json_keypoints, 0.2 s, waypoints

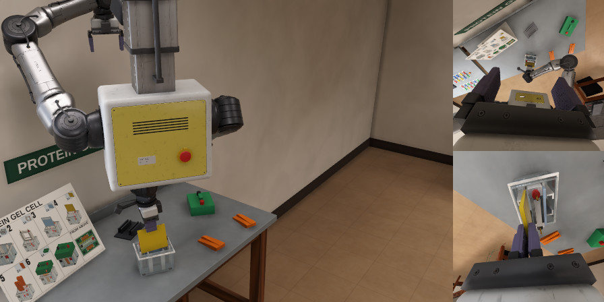R 146 11 189, 3 -9 -100, 100 4 3, 5. L 460 81 781, 1 0 -100, 0 -100 0, 94. Base. Camera -1279 226 1069, 87 -31 -38, -33 -94 1
{"right": {"points": [141.7, 21.7, 308.0, 133.1, 10.2, 188.2, 158.3, 11.1, 189.0]}, "left": {"points": [458.9, 81.0, 901.0, 459.6, 23.9, 781.1, 459.9, 137.9, 780.9]}, "base": [0.0, 0.0, 0.000]}

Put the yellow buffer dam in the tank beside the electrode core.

{"right": {"points": [142.9, 3.6, 290.0, 134.2, 1.4, 169.7, 159.1, 2.5, 170.4]}, "base": [0.5, -0.4, 0.001]}
